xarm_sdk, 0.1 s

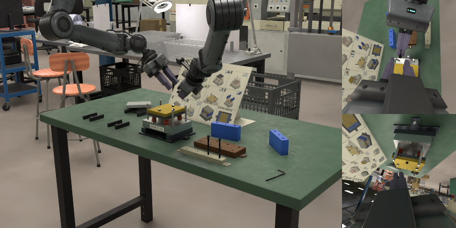R 173 -97 185, 46 61 -65, -88 24 -41, 3. L 175 -48 223, 12 -65 -75, -88 27 -38, 28. Base. Camera -1356 -894 622, 84 47 -29, 48 -88 -2
right.set_servo_cartesian([173.4, -97.2, 184.7, -147.9, 40.3, -82.9])
right.set_gripper_position(29)
left.set_servo_cartesian([174.8, -47.9, 223.2, -152.9, -33.0, -122.6])
left.set_gripper_position(249)
base.move(0.0, 0.0, 0.0)

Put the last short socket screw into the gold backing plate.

right.set_servo_cartesian([176.2, -91.4, 187.7, -148.6, 42.0, -84.8])
right.set_gripper_position(3)
left.set_servo_cartesian([174.8, -47.7, 223.4, -152.9, -33.0, -122.6])
base.move(0.1, 0.0, 0.0)
